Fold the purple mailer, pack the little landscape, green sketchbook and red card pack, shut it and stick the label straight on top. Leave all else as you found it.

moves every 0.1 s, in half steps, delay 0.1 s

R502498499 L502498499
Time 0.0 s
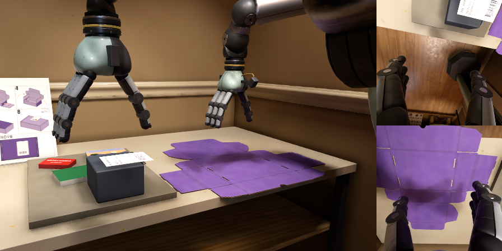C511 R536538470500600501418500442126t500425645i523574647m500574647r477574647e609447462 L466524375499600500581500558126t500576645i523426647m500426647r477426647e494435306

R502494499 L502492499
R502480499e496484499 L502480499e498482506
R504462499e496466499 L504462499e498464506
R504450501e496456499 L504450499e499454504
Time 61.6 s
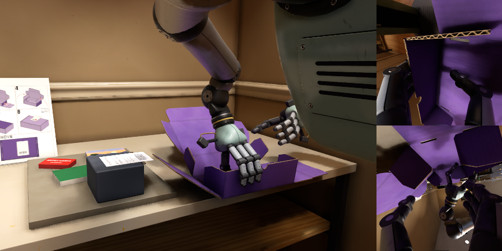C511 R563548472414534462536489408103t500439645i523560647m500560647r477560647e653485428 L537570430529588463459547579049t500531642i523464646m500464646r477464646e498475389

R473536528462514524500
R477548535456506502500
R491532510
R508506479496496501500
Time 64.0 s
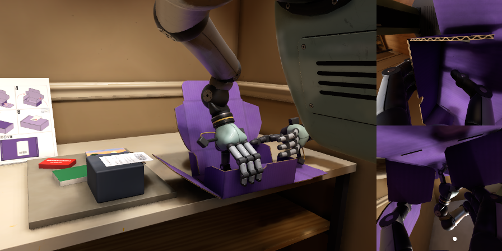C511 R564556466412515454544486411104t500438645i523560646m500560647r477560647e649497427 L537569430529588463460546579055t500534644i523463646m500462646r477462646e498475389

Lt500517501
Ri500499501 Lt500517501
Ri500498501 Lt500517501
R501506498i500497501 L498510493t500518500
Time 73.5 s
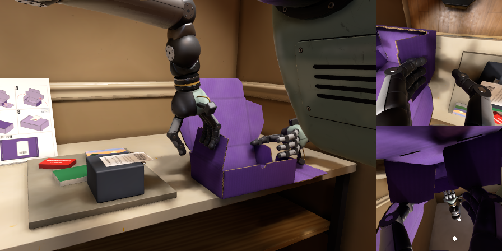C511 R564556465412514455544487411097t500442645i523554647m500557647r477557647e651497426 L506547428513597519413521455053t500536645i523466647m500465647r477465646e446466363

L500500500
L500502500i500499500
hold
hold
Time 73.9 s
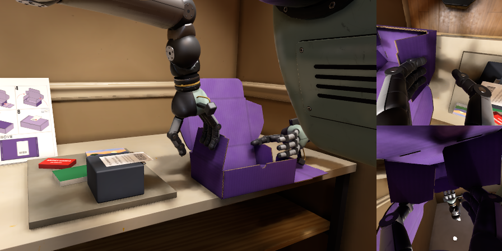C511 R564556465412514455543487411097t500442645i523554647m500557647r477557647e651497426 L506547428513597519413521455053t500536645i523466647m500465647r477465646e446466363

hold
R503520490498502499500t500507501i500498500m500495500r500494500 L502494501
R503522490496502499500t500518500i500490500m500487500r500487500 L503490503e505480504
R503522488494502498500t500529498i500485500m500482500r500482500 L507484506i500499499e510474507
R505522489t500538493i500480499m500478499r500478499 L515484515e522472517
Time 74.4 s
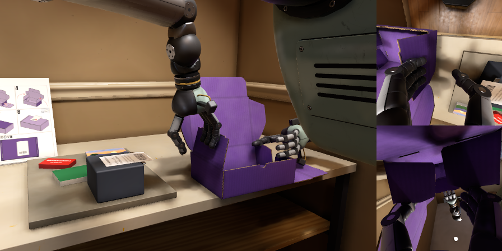C511 R564557465412515455543485411079t500452645i523547647m500549647r477549647e651497426 L507545428513597519413521455053t500536645i523466647m500465647r477465646e447464364

R505520491494500500500 L534498528491502508500e565462550
R505520491494500500500t500517496i500489499m500489499r500489499 L551512542483502516500i500497500e609458577
R505520491496500499500t500502500i500493499m500497499r500497499 L554532543483500522500e631472581
R507520491496502499500t500494502i500497499m500502500r500502500 L544548534487498523500e625486565
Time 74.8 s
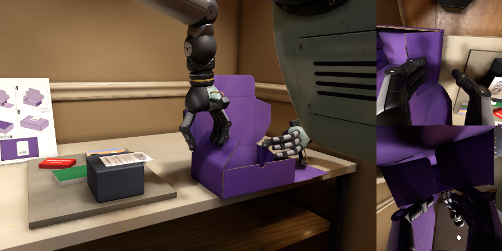C511 R564557464412514454543480412032t500481640i523536646m500531646r477531646e650498426 L514546435506599511412510454052t500536645i523467646m500466646r477465646e459456373

R505520491496502499500t500490503i500499500m500505500r500505501 L527560520494500515500i500496501e587512544
R503520490494502498500t500483504i500504501m500508501r500508501 L512562510498500506500e540530522
Rt500480503i500507501m500508501r500508501 L499556504i500495501
R500520494t500479503i500508501m500507501 L494544507t500497499i500500501m500502500r500501500
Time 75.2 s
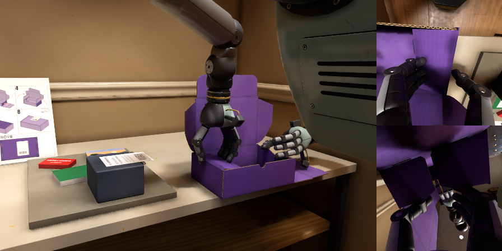C511 R565558463412514454542477412043t500475643i523534646m500536646r477536646e651498426 L520558439497600506411500454053t500536645i523465646m500466646r477465646e477457382

Rt500478501i500508500m500504500r500504500 L495532505t500499499i500500501m500501500r500500501
Rt500478501i500506500 L495520503t500493499i500504500m500503500r500503500
Rt500479500i500504500 L494514498
Rt500481499 L492514498i500504499
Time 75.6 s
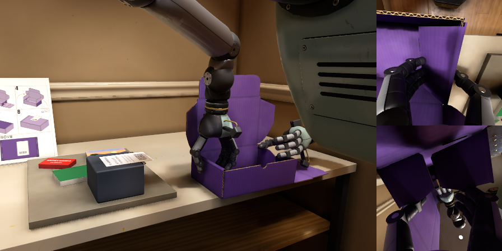C511 R565557462412514454542478412061t500462645i523543647m500541647r477541647e652498426 L519564439497600506411500454048t500533645i523465647m500467646r477466647e478462383

L492514498t500495499i500505499m500504499r500503499
Rt500485499 L494514498m500505500r500503500
Rt500487499i500499500 L494514498t500496500i500504500m500504500r500503500
Rt500493500i500501500r500499500 L492514498
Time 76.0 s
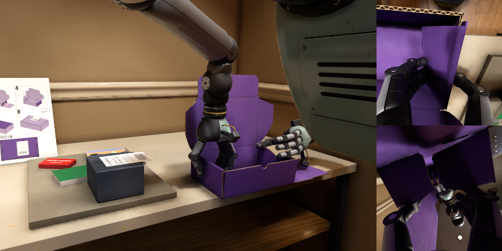C511 R565557462412514454542479412068t500455645i523545647m500541647r477541647e652497426 L517567439497600506411500454041t500529644i523468646m500470646r477470646e477463383

Rt500504500i500498500m500497500r500497500 L492512498t500496500i500503500m500503500r500502500
Rt500511499i500495500m500495500r500495500 L492510498t500496499i500503500r500503500
Rt500514498i500492499m500493499r500493499 L491508495i500503500m500503500r500503500
Rt500506499i500492500m500496500r500497500 L491508495t500497500i500503500m500503500r500503500
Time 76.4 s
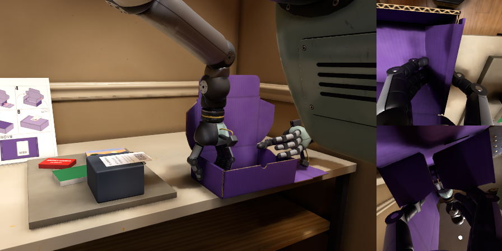C511 R565557463412514455542478412057t500464645i523543647m500538647r477538647e652497426 L516569438497600506411500454035t500525644i523471646m500472646r477472646e476465383

Rt500499500i500495500m500500499r500501500 L491506495i500503500
Rt500495501i500498500m500503500 L491504495t500498500i500503500m500503500r500502500
Rt500494501i500499500r500503500 L493502496t500497500i500503500m500503500r500503500
Rt500494501m500503501 Lt500496500i500504500m500504500
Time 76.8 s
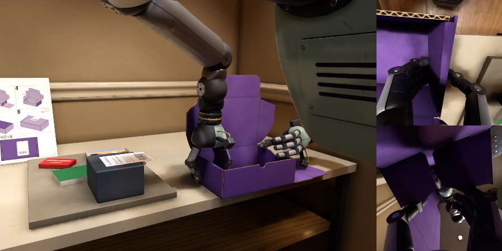C511 R565557463412514454542478412053t500466644i523539646m500537646r477537646e651498426 L514570438497600506411500454031t500523644i523473646m500474646r477474646e475465382

Ri500501500r500502500 L498498499t500496499i500505499m500505499r500504499
Rt500494500r500502500 Lt500495499i500506499m500506499r500505499
Rm500501500 L496498499t500495498i500506499m500507499r500506499
L496496499t500495498i500506499
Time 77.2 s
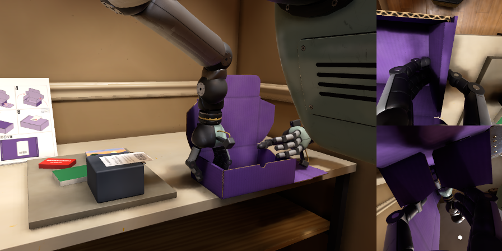C511 R565557463412514454542479412057t500464644i523539646m500540647r477539646e651498426 L515570438497600506411500454025t500518643i523475646m500475646r477476646e475465382

Lt500495499i500507499m500507499r500506499
Rt500494501 L495496496t500495499i500507499m500508499r500506499
Lt500494498i500508498m500508498r500507498
Lt500493498i500509498m500509498r500508498
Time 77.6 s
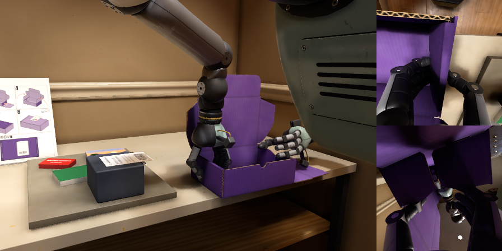C511 R565557463412514454542479412059t500464644i523539646m500540647r477540646e651497426 L515569438497600507411500454022t500516643i523476647m500476647r477477646e474465382

Rr500501500 Lt500492497i500510498m500510497r500509498
Rt500495500 Lm500511497
Lt500491497r500509498
L494498498t500490496i500511497m500511497r500510497
L494496498t500489496
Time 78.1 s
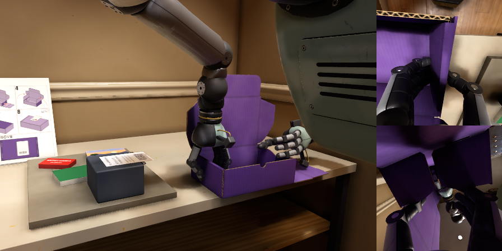C511 R565557463412514454542479412059t500463645i523539646m500540647r477540646e652497426 L515569438497600507411500454021t500515643i523476647m500477647r477478647e474465382

Lt500489495m500512496
L496496499t500488495i500512497r500511497
L496496499t500487494i500512496m500513496
L496494499i500513496
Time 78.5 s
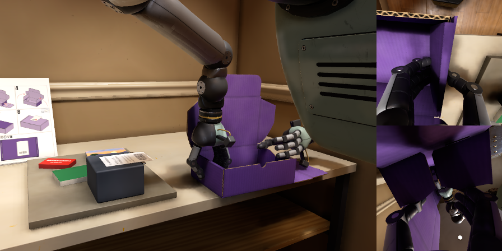C511 R565557463412514454542479412059t500463645i523539646m500540647r477540646e651497426 L515569438497600506411500454020t500515643i523477647m500477647r477478647e474465382

Lt500486493m500513496r500512496
hold
Lt500484493i500514496m500514496r500513496
R502522494 Lt500483493
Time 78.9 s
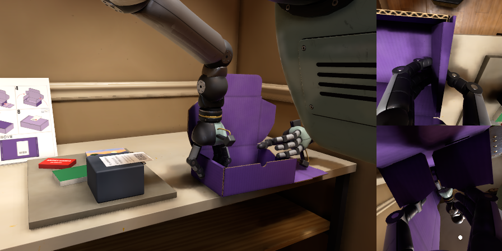C511 R565557463412514454542478412059t500463645i523540646m500540647r477540646e651497426 L515569438497600506411500454017t500514642i523479646m500480646r477480646e474464382

hold
Lt500482492i500512496m500513496r500512497
Lt500482491i500512496m500513496r500512496
Lt500481491i500512496m500513496r500512496
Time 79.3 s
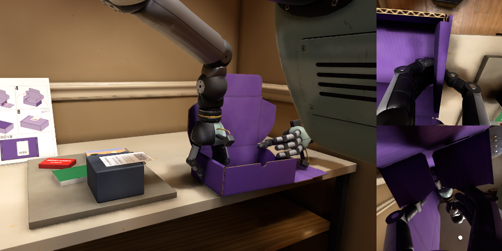C511 R565557463412514454542478412059t500463645i523540646m500540647r477540646e651497426 L514568437497600506411500454010t500511642i523483646m500484646r477484645e474464382

L501504502t500481490i500511496m500511496r500511496
L503514503t500481490i500509497m500510497
L506522502t500480489m500511496r500510496
L505524504t500479489i500510497
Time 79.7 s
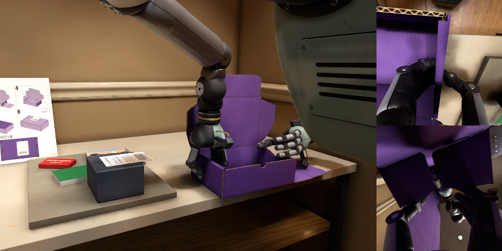C511 R565557463412514454542478412059t500463645i523540646m500540647r477540646e651498426 L514570437496600506411500453004t500509641i523488644m500488645r477488644e474465382

L506524502t500478488m500511496r500510497
Li500512496m500513495r500512496
hold
hold
L506528502497500503500
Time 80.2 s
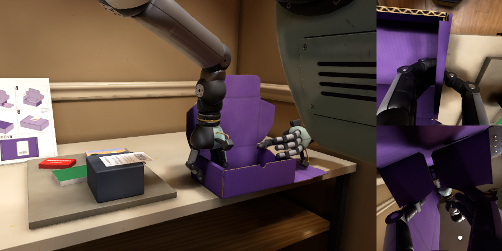C511 R565557463412514454542478412060t500462645i523539646m500540647r477540646e651498426 L514571437497600507412500453003t500509641i523488644m500488645r477488644e474466382

L506532502493500509500
L504536501493502510500
L504540501493502510500
hold
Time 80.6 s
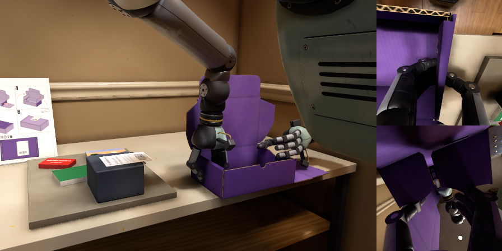C511 R565557463412514454542478412060t500462645i523539646m500540647r477540646e651498426 L514571437492600504412495454003t500510641i523489644m500489644r477489644e479466384

L502540499
hold
hold
R502516499t500496500i500502500m500501500r500501500 L501522498502500492500
R501504498497500495500t500493500i500505500m500504500r500504500 L501508498504500485500e458496486
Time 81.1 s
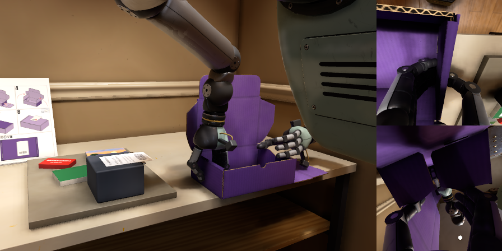C511 R565557463412514454542478412061t500461645i523539646m500540647r477540646e651498426 L514571437489599503412492454003t500510641i523489644m500490644r477490644e481467385

R499476498515496484500t500489500i500509500m500508500r500507500e517448507 L502506499503500488500e474498490
R495446495535492473500t500488500i500509500m500508500r500508500e531408509
R476430476547486468500i500507500e527394508
R448438456549484466500t500495500i500503500
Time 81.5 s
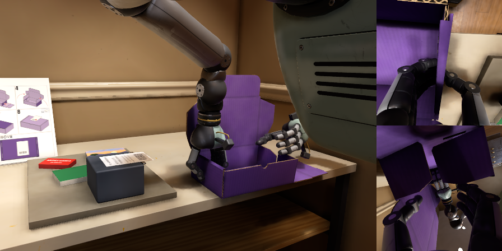C511 R565553463416530455542485411075t500454645i523546646m500546647r477546646e655487427 L514571438496600506411500454003t500510642i523489645m500489644r477489644e475465382

R427464442538488469500
R419484433523498477500t500499500 L501508496501500498500
R429496421515506485500 L500508494505500491500
R449500410511508491500 L500506494507500483500
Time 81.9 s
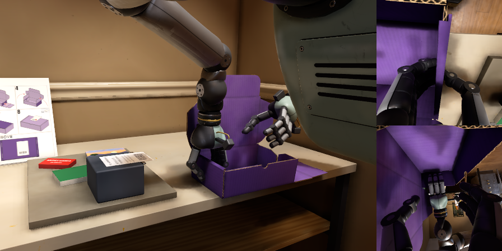C511 R551545451428558461547500412081t500450645i523549646m500549647r477549646e657473428 L514571438497600507412500453003t500510642i523488645m500489645r477489645e474465382

R475502399509510498500 L498506493510500480500
R493506394509512505500 L498506493510502480500
R490514404505514512500e539520474 L498504493510500480500
R472522417500516523500 L500504494510500480500i500513494m500514494r500513494
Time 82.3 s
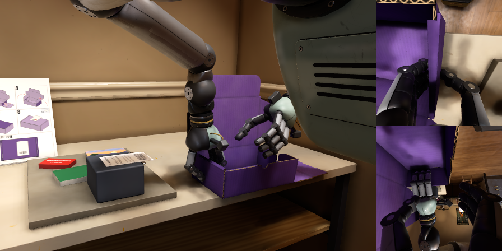C511 R544545431427563472540506409081t500450645i523549646m500549647r477549646e664476423 L514571438510599514412515454003t500508641i523488645m500488645r477488645e463467377

R452532434493518540500 L497504495506500485500
R439540451487522552500 L499502498
R428542461485524552500 L501502498
R421540465487522544500 Lt500481489i500514493m500516493r500515493
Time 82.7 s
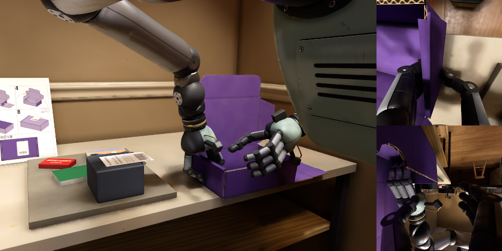C511 R534551416411540481525510404081t500450645i523549646m500549647r477549646e666487420 L513571437519596518414526455003t500508641i523487646m500487646r477487646e456470372

R442534477492514529500 L501510498
R476528491 L501518498
R496526499e483516501 L502518499
R500528500e487510502 L502518499t500480488i500513494m500514494r500513494
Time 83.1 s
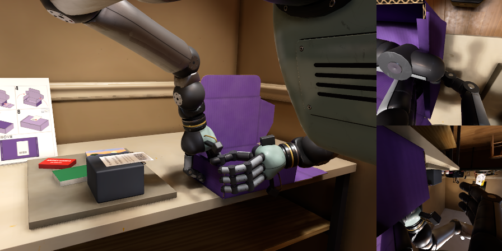C511 R523558412403519488513507401081t500450645i523549646m500549647r477549646e658503420 L514571437519596519415526455002t500507641i523487645m500487646r477487645e456470372

R500530500
R502538501 Lt500484491i500510496m500511495r500511496
R502538501 Lt500494498i500504499m500505499r500505499
Lt500501500i500501500m500501500r500501500
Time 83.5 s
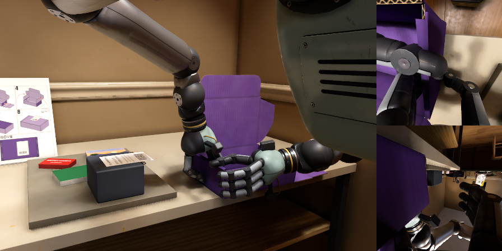C511 R522559412402517489513511401082t500449645i523549646m500549647r477549646e656505420 L514571437519596519415526455003t500507640i523487645m500487646r477486645e456470372

Li500499500m500500501r500499500
Lt500501501m500500499
Rt500500501 Lt500501501m500499500
Rt500500501 Lm500500499
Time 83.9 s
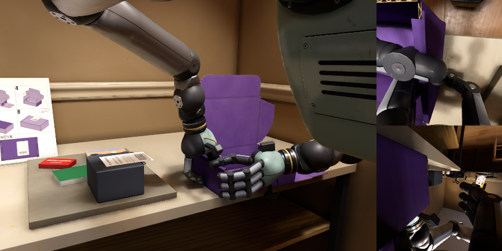C511 R522560412402517490512513402081t500449644i523549646m500549647r477549646e656505420 L514573437519596518415526455006t500509640i523485646m500485646r477485646e457471373

hold
Rt500500501
Lt500508504i500498501m500500501r500498501
Lt500498500i500503499m500503499r500503499
Lt500486494i500509497m500510497r500509497
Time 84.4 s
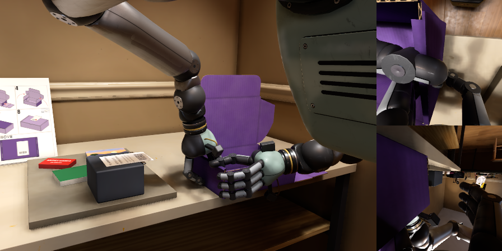C511 R522560412402518490512513402082t500449645i523549646m500549647r477549646e656505420 L514573437519596518414526455010t500512643i523484646m500485646r477484646e457471373

Lt500474485i500516494m500515494r500516494
hold
Lt500477487i500513495m500514495r500514495
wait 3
R504540499
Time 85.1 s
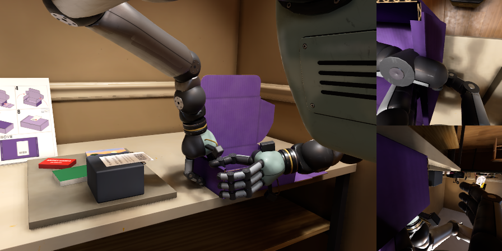C511 R522560412402518490512513402082t500449645i523549646m500549647r477549646e656505420 L514574437519596518414526455003t500509642i523488645m500488646r477488645e457471373

R504544501 Lt500481490i500510496m500511495r500511496
R504546501 Lt500493497i500504499m500504499r500504499
Lt500501500i500499500m500499500r500499500
hold
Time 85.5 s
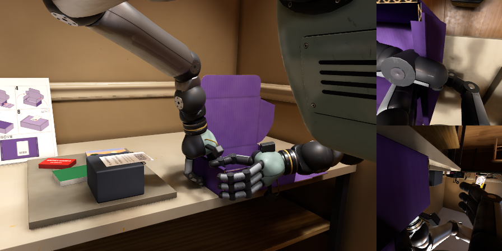C511 R522560412402517490512515402082t500449645i523549646m500549647r477549646e656505420 L514573437519596518414526455005t500510642i523488645m500488646r477488646e457471373

hold
Lt500500499i500499499m500499499r500499499
Lt500501499
Li500499500
hold
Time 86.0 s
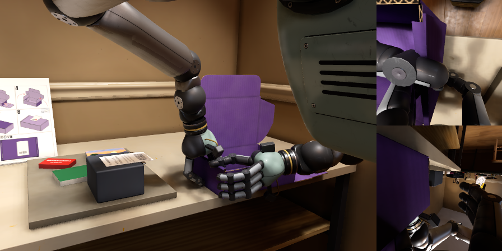C511 R522560412402517491512515402082t500449645i523549646m500549647r477549646e656505420 L514573437519596518414526455010t500513642i523485645m500485645r477485645e457471373

hold
Li500501500
hold
Rt500501500 L496500501
L493500502
hold
L496502501
hold
Li500502499m500501500
R504536499485498494500 Lr500501500
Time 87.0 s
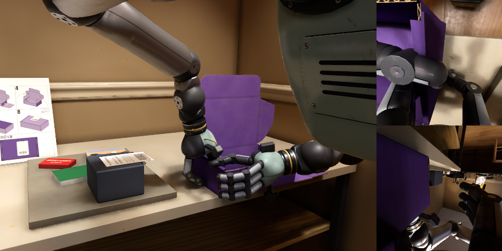C511 R522560412402517490512515402081t500450645i523549646m500549647r477549646e656505420 L514573437519596518414526455010t500513642i523485646m500485645r477485645e457472373

R502518499492498498500t500500501
R501508498496494501500 Lm500501500
R502506499494488500500
R506506500492484500500 Li500502499r500501500
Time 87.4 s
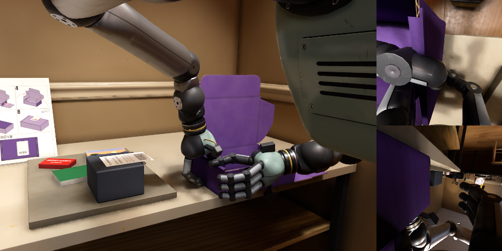C511 R522560412402517489514518403081t500449645i523549646m500549647r477549646e656505420 L514574437520596518415526455010t500512642i523485645m500485646r477485645e457472373

R509506498492484498500
R507508498494484498500t500500499
R506508500494484498500 Li500502500
R506508500496488499500
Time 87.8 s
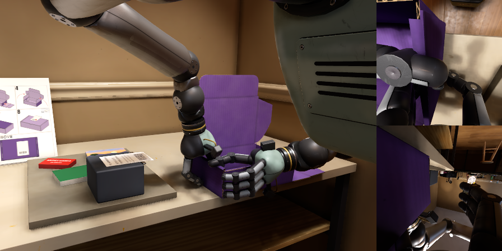C511 R523560412404517478524516404083t500448645i523549646m500549647r477549646e655503422 L513574437519596518415526455010t500513642i523486645m500485646r477485645e457471373

R504508499496492499500 Lt500499501i500502500
Rt500502500
hold
Rt500503500
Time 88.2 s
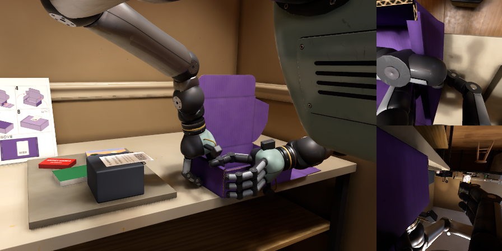C511 R524560412405517473529516406083t500447644i523549646m500549647r477549646e655502422 L513574437519596518415526455010t500513643i523486645m500485646r477485645e457471373

L501502498498500501500
Rt500504501 L500504500494496507500t500498499
L502508501490494512500
Rt500504501 L502510501490492514500i500502499
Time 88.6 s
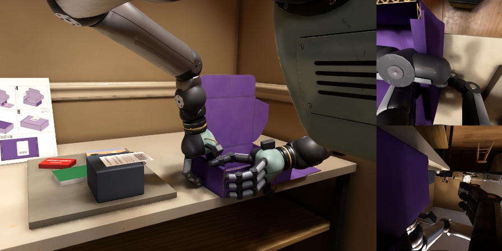C511 R524560412405517474529516406083t500448645i523549646m500549647r477549646e655502422 L513574437516597515415522453009t500512642i523486645m500485646r477485645e458471374

L500512500491492510500
L498520499
R500506500t500505500 L498526499
R499500498498500499500 Li500501501m500500501
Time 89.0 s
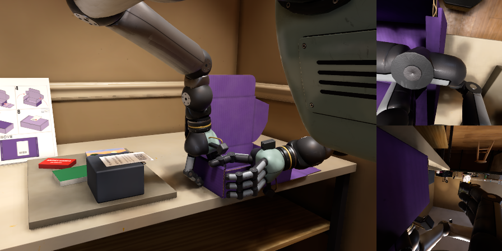C511 R524560412405517474529516406083t500448645i523549646m500549647r477549646e655502422 L513574438511599511416515448009t500512642i523487644m500485645r477485645e464470377

R498496499500498500500
R499498502500494500500
R501500502500490500500 L498526499501500504500
R502500501498490499500t500500501 Li500500502m500499502
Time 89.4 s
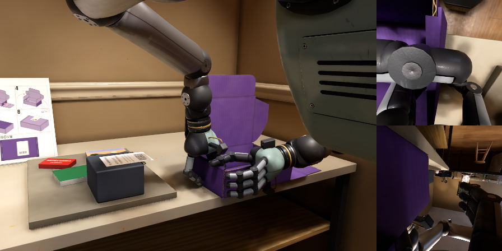C511 R524559412406518471531516406079t500452645i523549646m500549647r477549646e655501423 L513574438511599511416515448009t500512642i523487644m500485645r477486645e464471378

R502500501498490501500t500499500
R501500502500490500500t500498500 Li500499502
R501502504500492500500
Lt500498501i500498503m500498502
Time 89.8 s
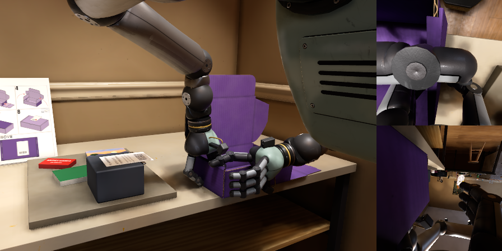C511 R525559412408518465538516409080t500451645i523549646m500549647r477549646e653500424 L514574438511599511416515448009t500513642i523487644m500486645r477486645e465471378

Rt500499500
Rt500499500
Rt500498500 Lt500498500
R501500502500498500500 Lt500497500i500497503m500498502
R501500502500494500500
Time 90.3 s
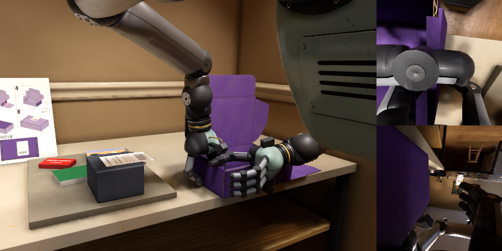C511 R525559412408518464539516409081t500450645i523549646m500549647r477549646e653500424 L513574438511599511416515448009t500512642i523487644m500486645r477486645e465471378

R503500503498490501500 Lm500497502
R503500503498490501500 Lt500497499
R501500502499490502500t500501500 Li500496503
R501500502500490500500
